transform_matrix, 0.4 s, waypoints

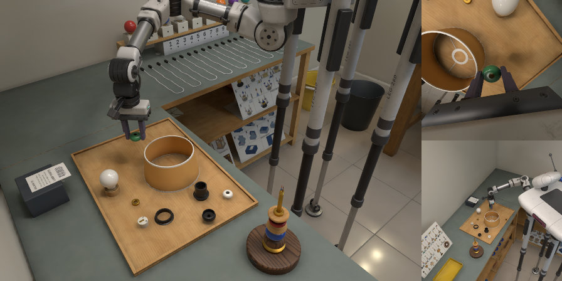R 716 150 137, 1 1 -100, 97 -23 1, 38. Base. Camera 580 1016 762, -10 -78 -61, -99 14 -3
matrix: 0.228 0.974 0.009 0.716 0.974 -0.228 0.006 0.150 0.008 0.007 -1.000 0.137; gripper: 0.038
base: 0.000 0.000 0.000

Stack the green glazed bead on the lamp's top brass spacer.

matrix: 0.227 0.974 0.003 0.606 0.974 -0.227 0.007 0.251 0.008 0.002 -1.000 0.206; gripper: 0.033
